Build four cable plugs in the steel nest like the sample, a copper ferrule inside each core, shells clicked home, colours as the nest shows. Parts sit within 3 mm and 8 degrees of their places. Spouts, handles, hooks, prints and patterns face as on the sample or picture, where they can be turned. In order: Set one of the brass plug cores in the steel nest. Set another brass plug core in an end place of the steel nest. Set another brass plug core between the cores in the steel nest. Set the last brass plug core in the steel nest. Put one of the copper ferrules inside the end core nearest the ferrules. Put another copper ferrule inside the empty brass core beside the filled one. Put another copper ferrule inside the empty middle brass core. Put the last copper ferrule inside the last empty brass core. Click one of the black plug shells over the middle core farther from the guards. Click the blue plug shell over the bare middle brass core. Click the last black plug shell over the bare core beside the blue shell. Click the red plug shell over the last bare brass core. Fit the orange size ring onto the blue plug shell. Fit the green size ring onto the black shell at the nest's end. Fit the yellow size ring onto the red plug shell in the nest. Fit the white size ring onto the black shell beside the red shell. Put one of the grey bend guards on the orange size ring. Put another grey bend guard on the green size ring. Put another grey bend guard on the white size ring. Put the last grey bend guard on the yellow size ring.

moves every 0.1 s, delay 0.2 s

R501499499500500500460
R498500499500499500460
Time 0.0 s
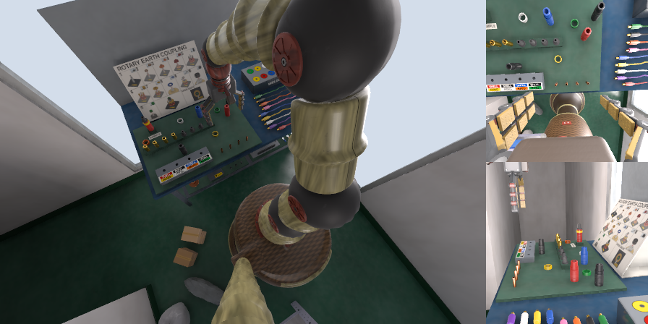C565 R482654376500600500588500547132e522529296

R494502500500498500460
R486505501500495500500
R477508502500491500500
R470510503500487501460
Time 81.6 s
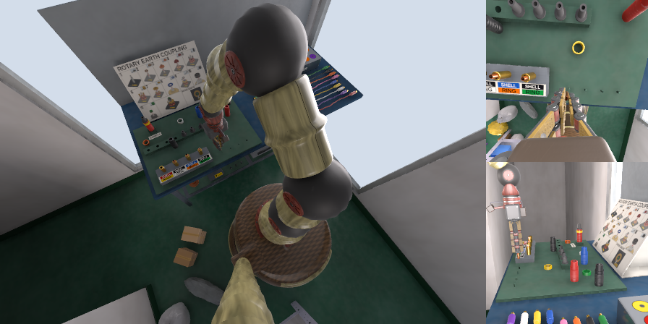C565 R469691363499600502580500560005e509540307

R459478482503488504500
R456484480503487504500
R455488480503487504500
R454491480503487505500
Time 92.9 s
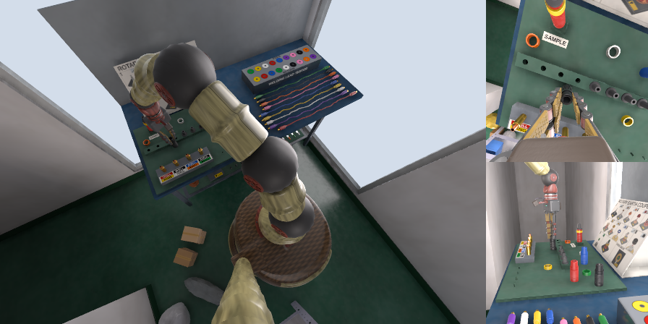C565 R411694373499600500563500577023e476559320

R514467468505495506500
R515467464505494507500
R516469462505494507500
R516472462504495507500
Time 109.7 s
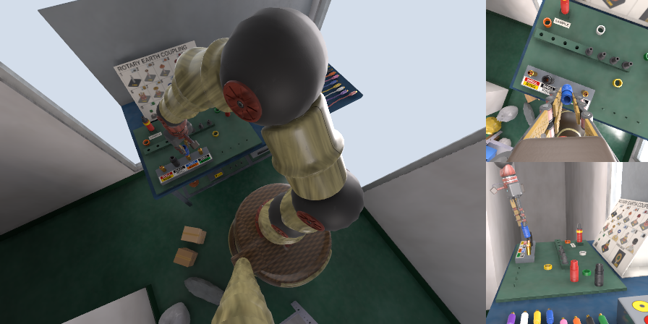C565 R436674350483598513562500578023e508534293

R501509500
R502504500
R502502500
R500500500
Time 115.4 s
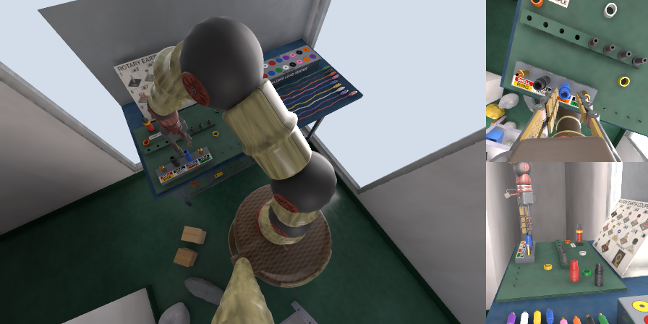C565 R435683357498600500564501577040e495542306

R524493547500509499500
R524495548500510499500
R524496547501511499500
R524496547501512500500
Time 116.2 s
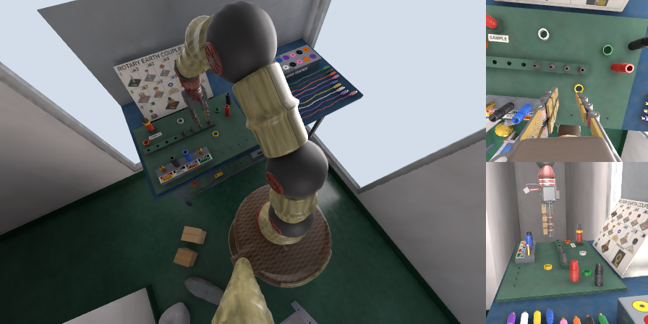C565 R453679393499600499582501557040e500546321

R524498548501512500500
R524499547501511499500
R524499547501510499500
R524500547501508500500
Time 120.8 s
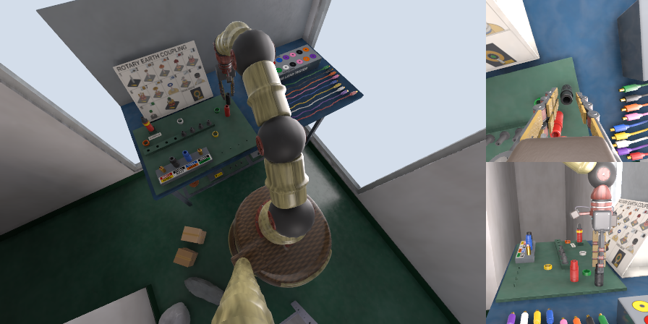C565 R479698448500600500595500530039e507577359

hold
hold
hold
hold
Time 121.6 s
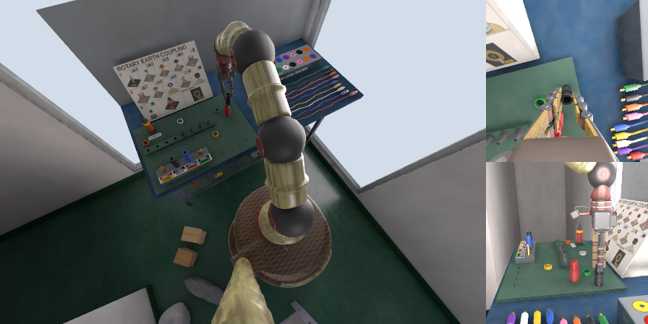C565 R479698448500600500595500530023e507577359

R500482498500499500500
R500476496501498500500
R498466491502497501500
R495459482502495501500
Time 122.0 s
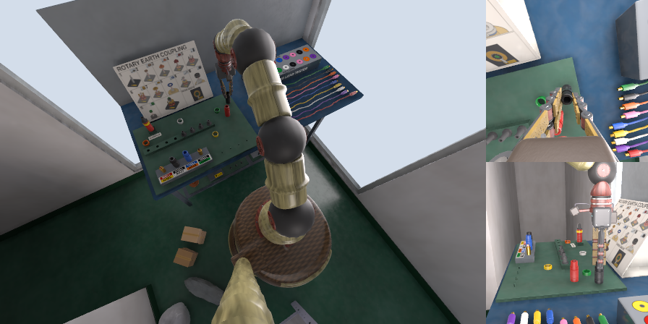C565 R479694447500600500595500530023e507575358

R492457471502493501500
R489461461503493501500
R487469454503492501500
R485476450503491501500
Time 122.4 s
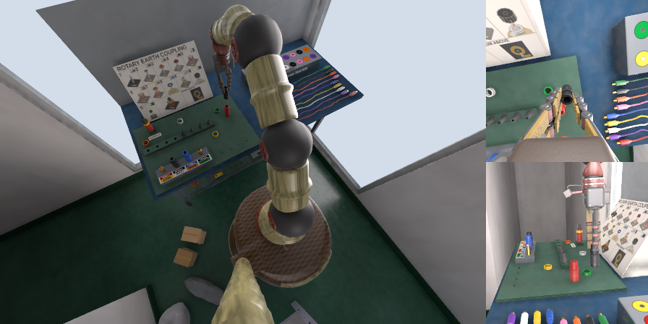C565 R477679441498600504593500537023e508563348

R484484448503490502500
R484488447503490503500
R484492446503490503500
R485494446503490502500
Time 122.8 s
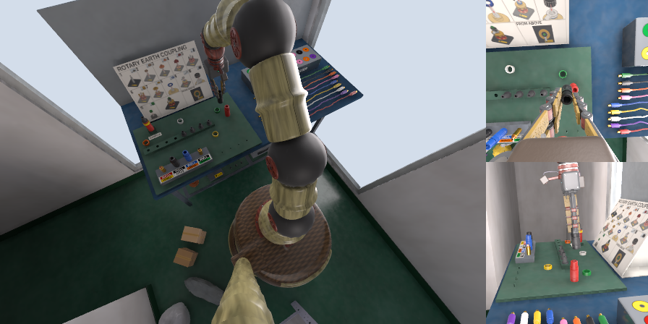C565 R471669422496599509588499548023e510548330

R485497445502490502500
R484497446502491503500
R484498446502492503500
R485499446501492503500
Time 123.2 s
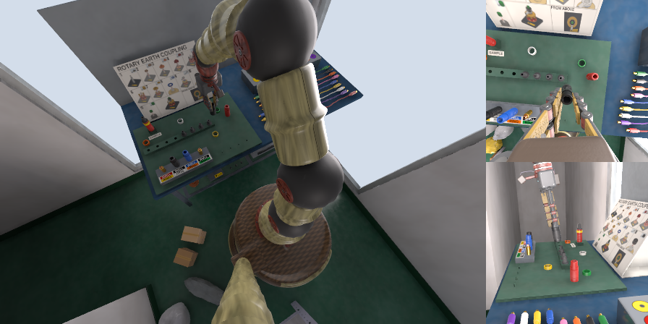C565 R464667399491599514580499561023e512539313

R485500446501494502500
R485501447500496502500
R487503451
R489505458499499501500
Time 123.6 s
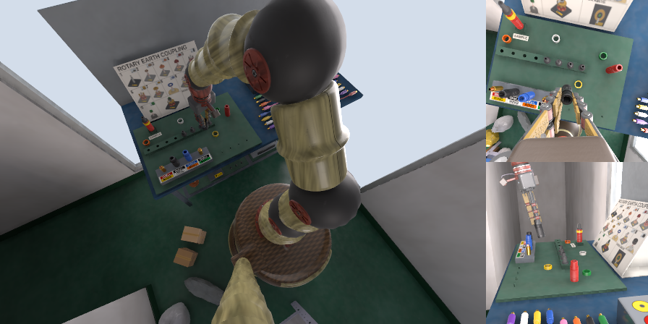C565 R456667377486598516573499569023e515534299

R492507470
R494510480
R498510489
R500509496
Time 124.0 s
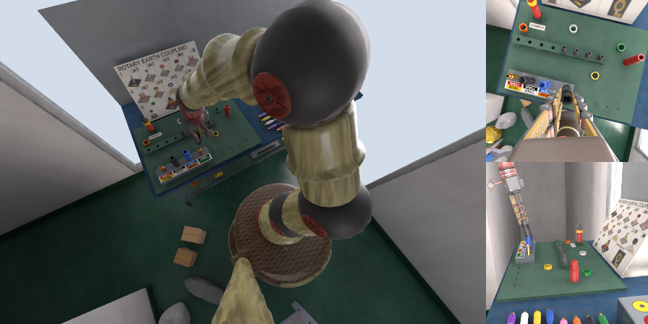C565 R451669360485597516571499570023e516532292

R501505500
R502503500
hold
R501499499
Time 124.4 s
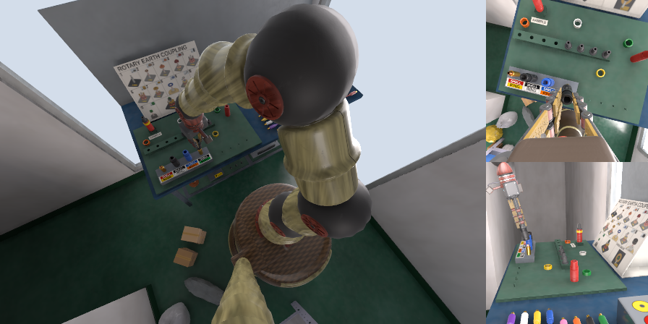C565 R450674357485598515571500570023e514533292

hold
hold
hold
hold
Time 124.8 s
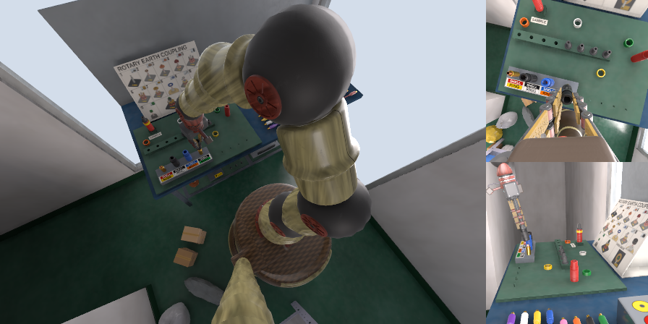C565 R450674357485598515571500570023e514534293

R503498500
hold
R503498500
R502499500
hold
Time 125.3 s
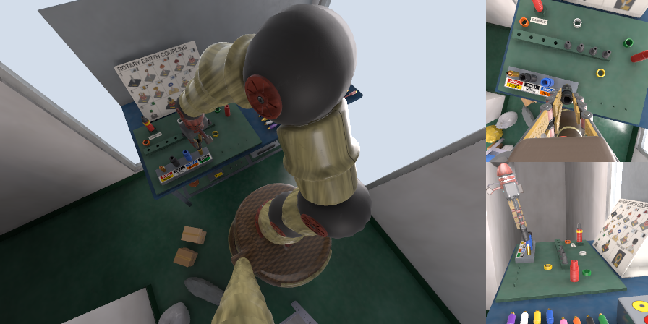C565 R450674357484598515571500570023e514534292

hold
hold
hold
hold
R501508500
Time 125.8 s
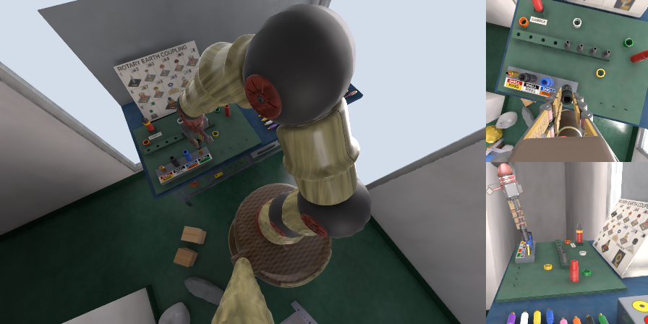C565 R451675357485598515571500570023e514534293

R501517500501500501500
R501517500
R501509500
R502504499
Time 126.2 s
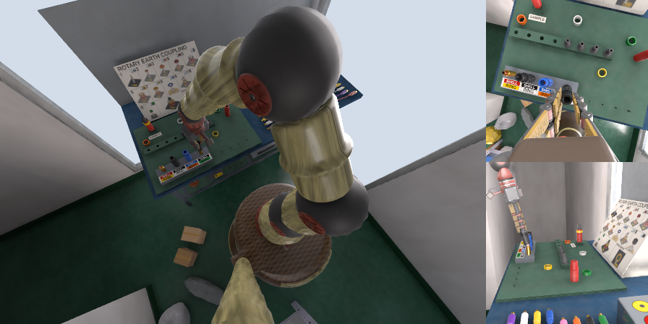C565 R450679357484597516571500570023e512535295

R502502499
R500500501
R498499503499500498500
R496499505495500494500
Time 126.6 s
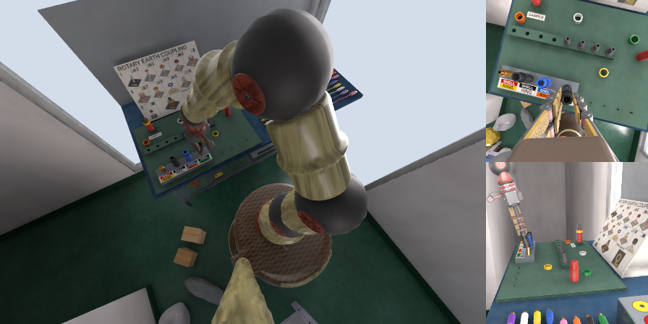C565 R450682357484597516571500570023e511536296

R494499506491500491500
R494501507490500490500
R496502506491500491500
R499501503
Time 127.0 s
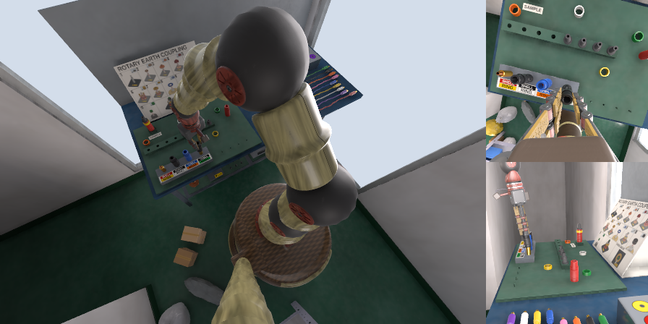C565 R448682360493599507571500570023e506538301

R501500500499500499500
R503499497
hold
hold
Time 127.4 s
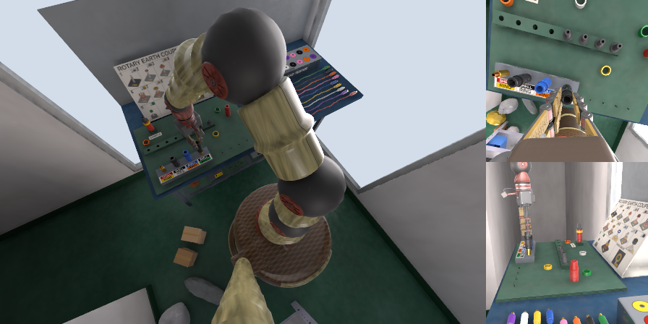C565 R447683360499600501571500570023e501540306

hold
hold
hold
R502503500
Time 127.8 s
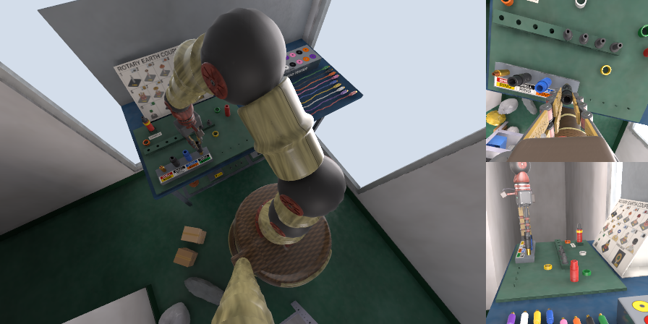C565 R447683360499600501571500570023e501541306

R502508499
R502511499
R501510500
R501510500
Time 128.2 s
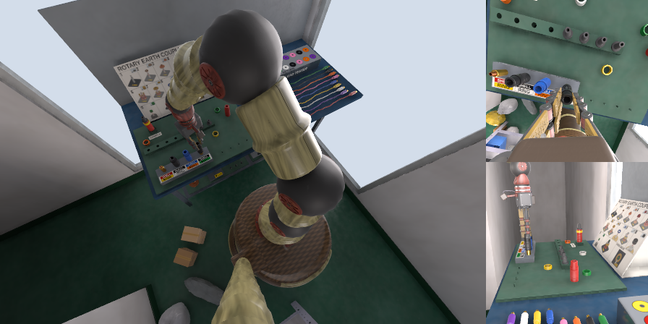C565 R447686360499600501571500570023e500541307

R501510500
R502510499
R503509498
R504513497
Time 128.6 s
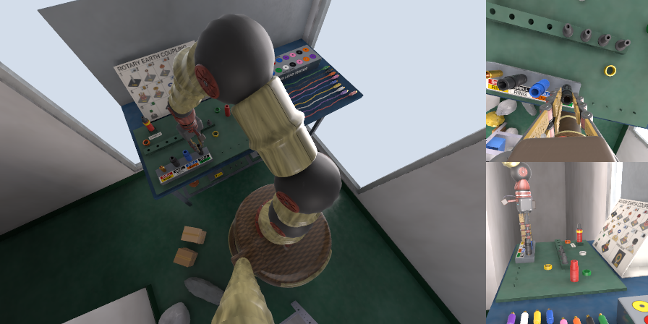C565 R447691361499600501571500570023e498544309

R504517497
R504520497
R505522496
hold
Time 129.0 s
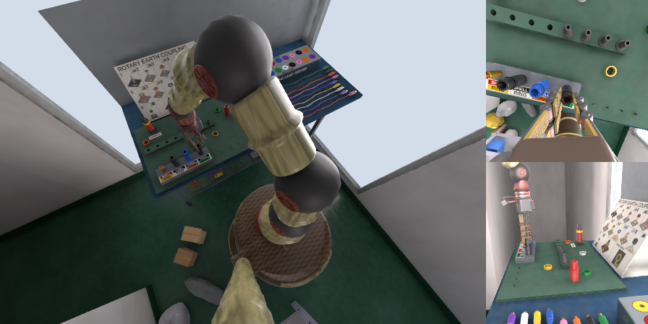C565 R446691362498600502571500570023e496544311

R505520496
R505514497
R504508498
R503503498
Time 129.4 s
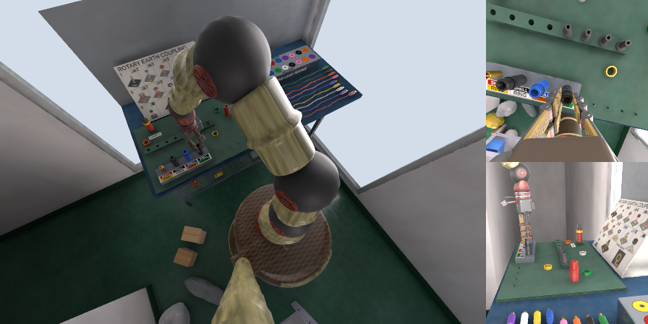C565 R446692362498600502571500570023e496545311

R502498499
R503497499
hold
hold
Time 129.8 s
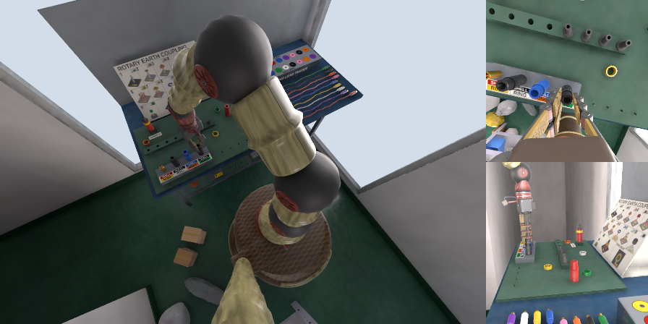C565 R447691361499600501571500570023e497544310

hold
hold
R502498499500500499511
hold
hold
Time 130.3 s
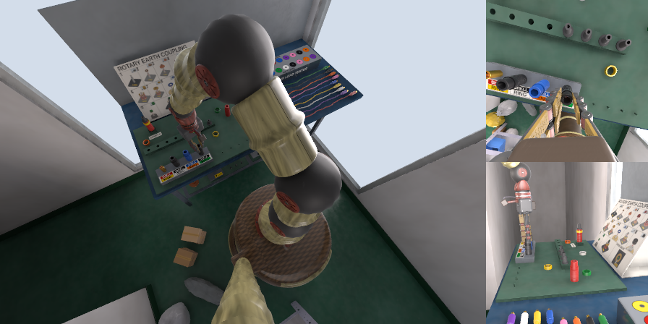C565 R448691360499600501571500570023e498544309

hold
hold
hold
hold
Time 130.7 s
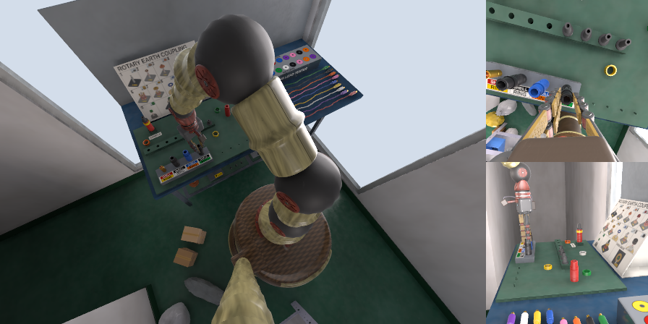C565 R448691360499600501571500570029e498544309

hold
hold
hold
R501495500500500500506
R501491500
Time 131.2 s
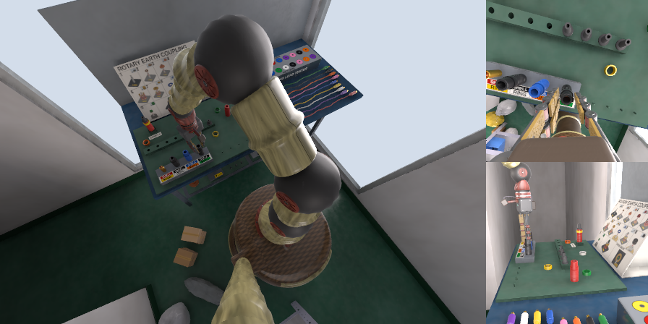C565 R447691360500600501571500570034e498544309

R501486500
R502483501
R506481510500502501500
R511482521500504500500
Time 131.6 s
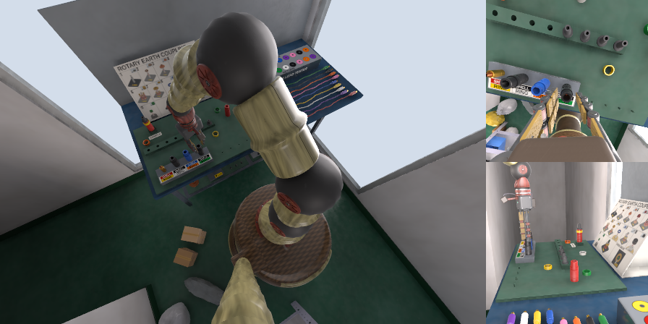C565 R447687360500600501571500570040e499543308

R517486534500506500500
R522490542499509500500
R524492547500511500500
R524494548500512499500
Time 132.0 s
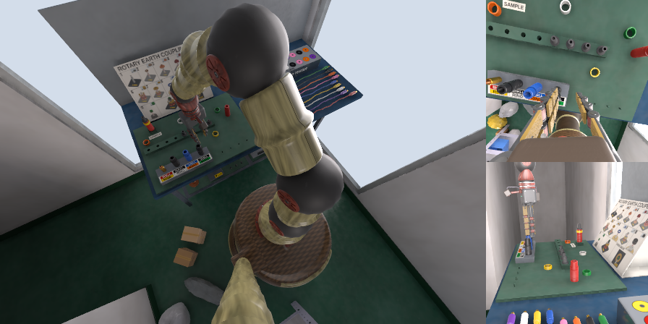C565 R452681371499600501576500565040e502541310

R524495548500512499500
R524496548501512500500
R524497548501512500500
R525499548501512499500
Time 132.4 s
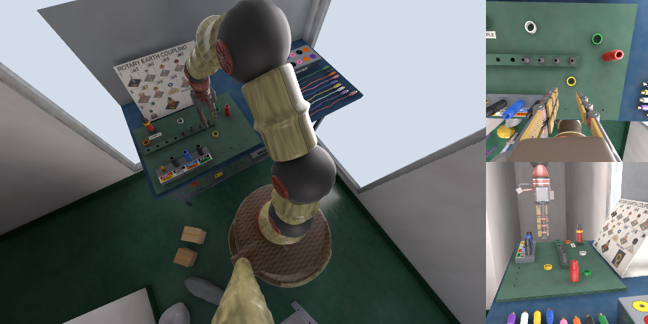C565 R462679391500600499586501551040e505544319

R524500549501510499500
R523501547501508500500
R521503542501505500500
R519505535
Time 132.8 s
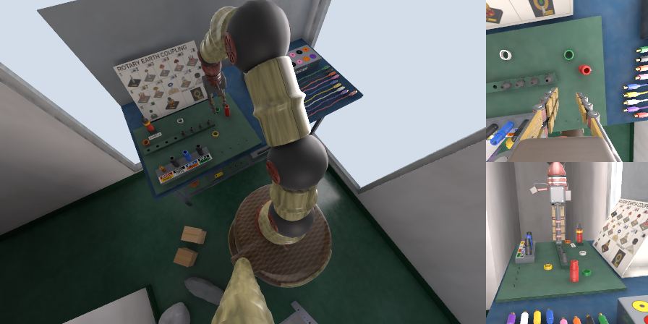C565 R473680414500600499593500536040e508551333

R513508526
R508510516
R504509507
R502508501
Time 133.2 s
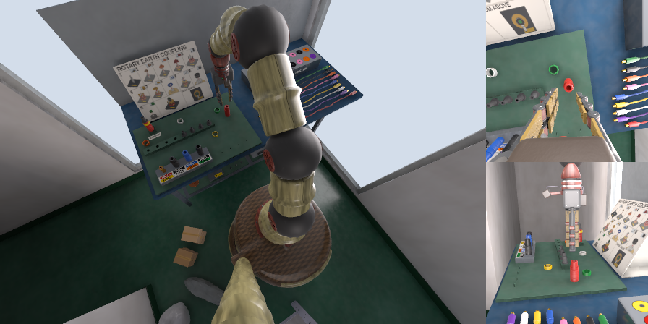C565 R478683425500600500594500534040e509556340

R500506499
R500504498
R500501499
Re496502508
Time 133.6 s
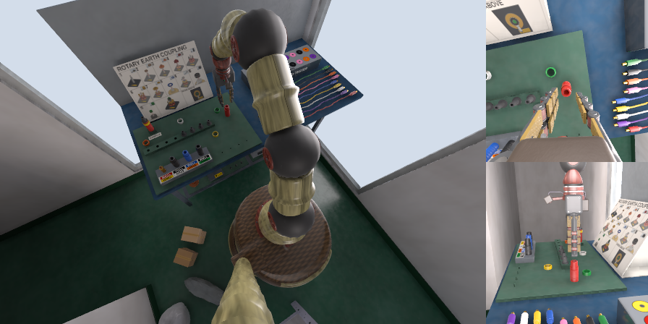C565 R479687426500600500594500534040e509559343

hold
hold
hold
hold
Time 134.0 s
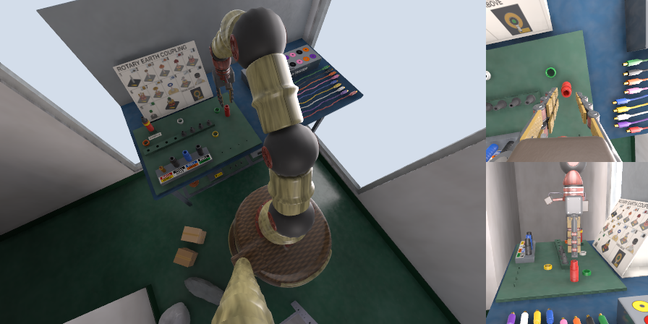C565 R479687426500600500594500534040e508558343

hold
hold
hold
R500498498
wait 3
R501501499
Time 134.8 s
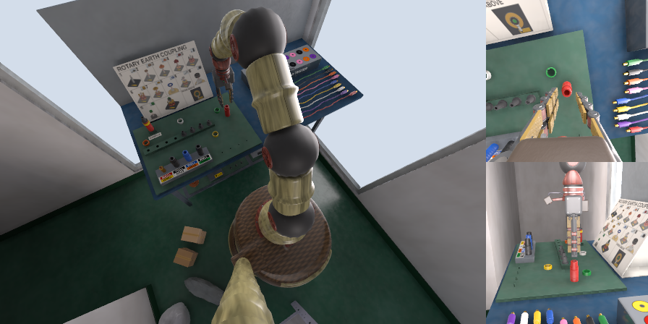C565 R479687426500600500594500534040e508558343

R501504498
R500509498
R500513498
R500516498
R501516499
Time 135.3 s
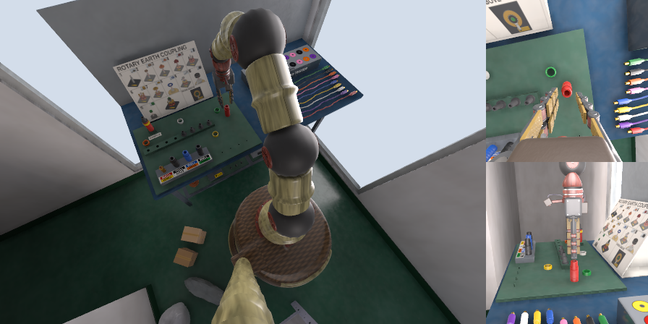C565 R479689426500600500594500534040e508559344

R501512499
R501507499
hold
hold
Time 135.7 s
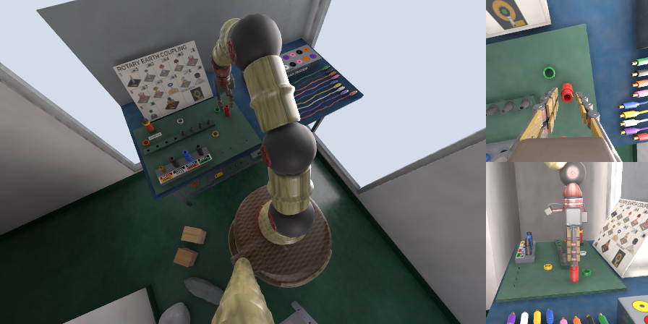C565 R479697425500600500594500534040e507563346

hold
R500499499500501500474
hold
hold
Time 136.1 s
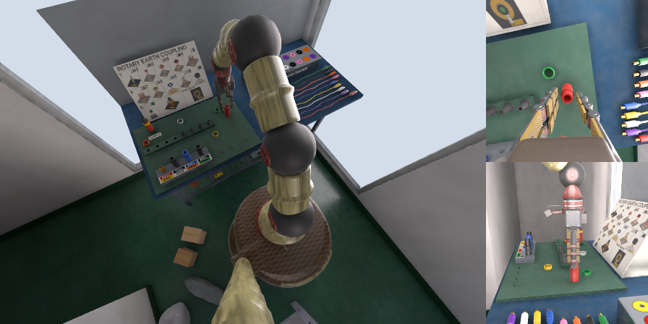C565 R479697425500600500594500534040e507563346

R501498500
hold
hold
hold
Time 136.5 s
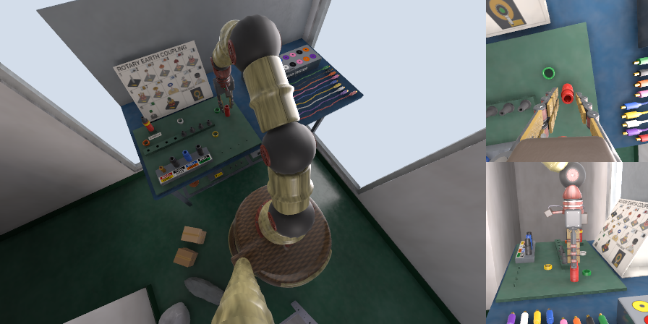C565 R478697425500600500594500533035e507563346

hold
hold
hold
hold
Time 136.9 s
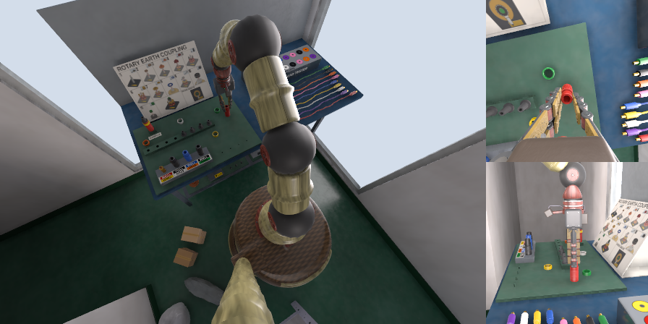C565 R478697425500600500594500533023e507563346

hold
hold
hold
R501495499
R500490498
